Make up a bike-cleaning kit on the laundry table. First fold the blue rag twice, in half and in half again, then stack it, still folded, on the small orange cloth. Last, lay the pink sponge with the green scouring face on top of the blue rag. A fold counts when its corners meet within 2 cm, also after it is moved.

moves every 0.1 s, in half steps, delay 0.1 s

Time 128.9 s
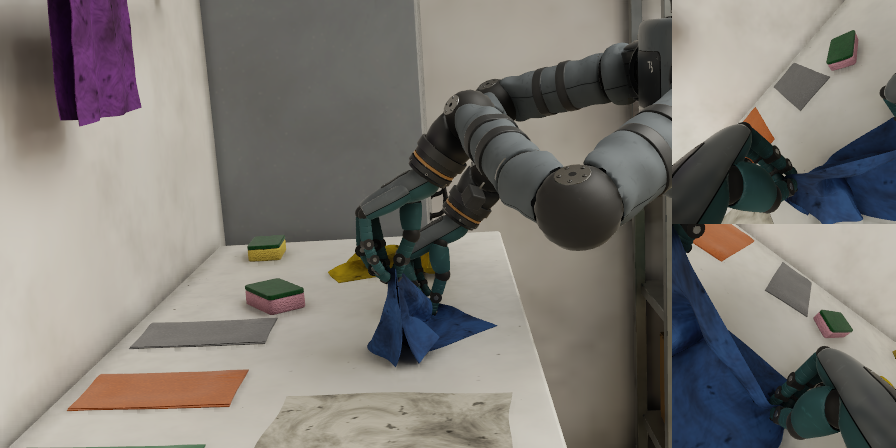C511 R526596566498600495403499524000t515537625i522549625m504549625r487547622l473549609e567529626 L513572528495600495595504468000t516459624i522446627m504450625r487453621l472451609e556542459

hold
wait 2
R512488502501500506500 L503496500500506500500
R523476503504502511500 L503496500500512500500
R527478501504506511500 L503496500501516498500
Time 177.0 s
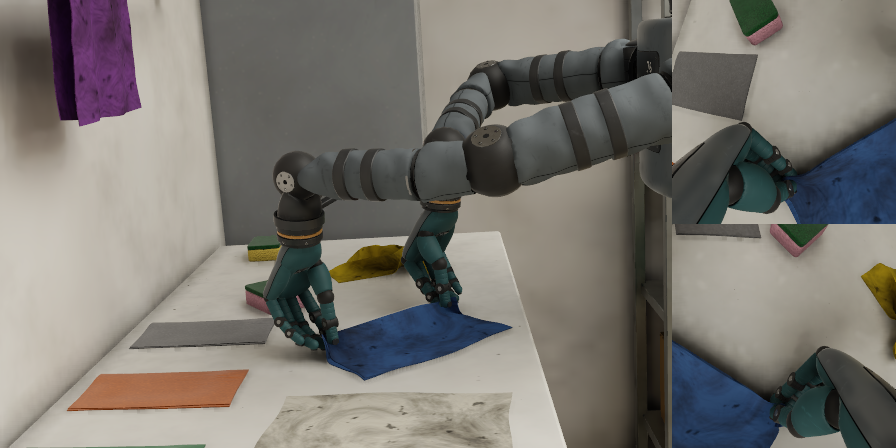C511 R532594567525588459445547569000t515538625i521551626m504549625r487547621l472549609e566521626 L491594535535588467555453431000t515460624i521447626m503450626r488453622l472451609e544535502

Rt500505497i500501499m500506499r500509501l498509501 Lt501498498i500500499m501495499r499491501l499492501
Rt500493499i500512500m500513500r500514501l499516501 Lt501510500i500489500m500487500r500484501l499485501
Rt500489499i500517500m501513500r500515500l500516500 Lt500513500i500485500m500487500r500480501l500484500
Rt500488500i499513498m500514501r501509499l501512499 Lt501514500i500488498m500486500r500487500
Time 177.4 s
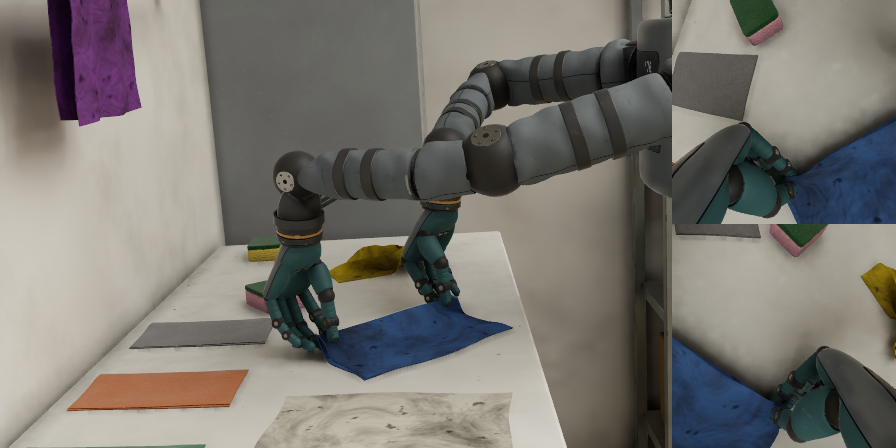C511 R532594567525588459445547569011t515533624i521558626m504560625r487559622l471563610e566521626 L491594535535588467555453431011t515467624i521441627m504440625r487438623l471438610e544535502

Rt500493500i500510499m500508500r500508500l501506499 Lt500508500i500491499m500492500r500494499l501494499
Ri500504500r500505500l501504499 Lt500503500i500497499m500496500l501496499
Ri500502501m500501500 Li500498500
R497488503500502503500t500498500i500502500m500502500r500504500l500503500 L505488504502500501500t500501500i500498500m500498500r500498500l500496500
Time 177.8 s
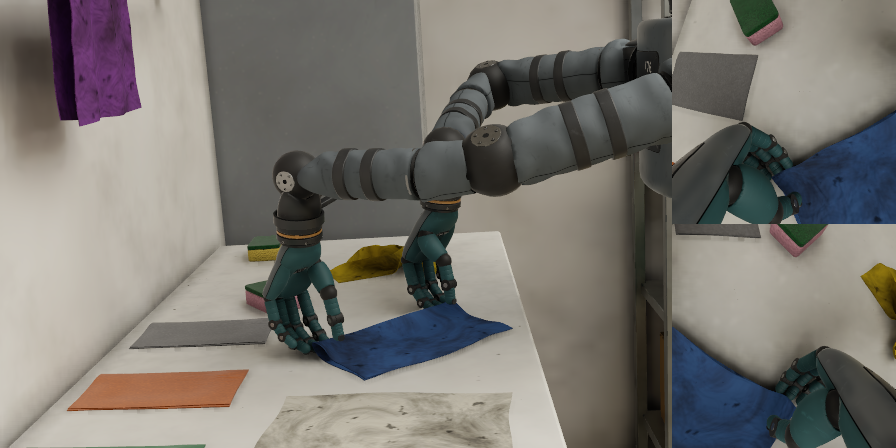C511 R532594567525588459445547569026t515526624i521568625m504567625r487567622l473570609e566521626 L491594535535588467555453431027t515475624i521433625m504433625r487433622l472431609e544535502

R490472512503502505500e500476503 L497472513505500504500l500497500
R489464514505498507500t500494500i500505500m500506500r500506500l500506500e499476502 L496464515506502505500t500505500i500494500m500494500r500494500l500494500
R495468506508496506500t500489500i500510500m500510500r500510500l500509500 L502468504508504506500t500510500i500490500m500490500r500489500l500491500
R500474500511490506500t500485500i500515500m500515500r500513500l500515500 L509474492511510509500t500515500i500485500m500485500r500487500l500485500
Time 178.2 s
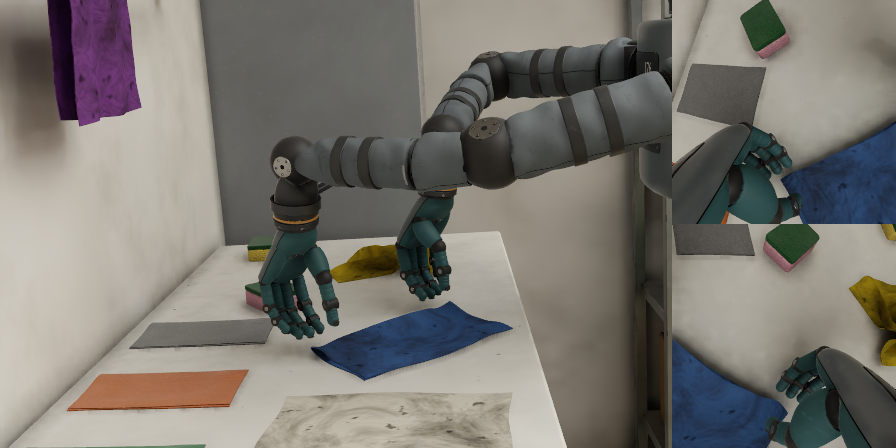C511 R529588569521590462443543570037t515521624i521573625m504573625r487574622l472576609e566516626 L489588538531590470555457428037t515479624i521427625m504427625r487427622l472425609e544534500

R503476493514478509500t500486500i500514500m500513500r500513500l501511500 L512478482512520510500t500514500i500487500m500487500r500487500l501489501
R506478489514468511500l501506500 L514478473514532511500
R508480491514460511500 L517478470517540514500l500498500
R506482492514452511500l500501500 L518480468518546512500l500498499e509508445
